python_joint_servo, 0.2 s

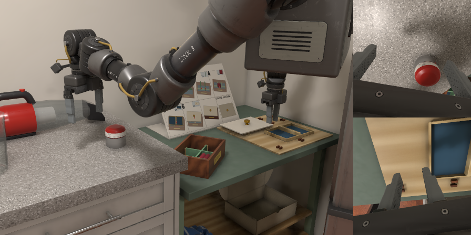R joints 53 87 -112 113 -34 -21 -54, 208 -537 881, 0 0 -100, -36 -93 0, 34. L joints 42 -12 -10 70 -5 -113 20, 625 97 1019, 0 0 -100, 0 -100 0, 110. Torso joints 905. Base. Camera -72 866 1339, 43 -84 -31, -89 -46 1
right.servo_j([0.933, 1.518, -1.958, 1.971, -0.594, -0.369, -0.940])
right.gripper.move(0.034)
left.servo_j([0.732, -0.204, -0.170, 1.215, -0.093, -1.970, 0.348])
left.gripper.move(0.110)
torso.move(0.905)
base.move(0.000, 0.000, 0.000)

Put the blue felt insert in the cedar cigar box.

right.servo_j([0.882, 1.602, -1.971, 1.850, -0.499, -0.226, -1.015])
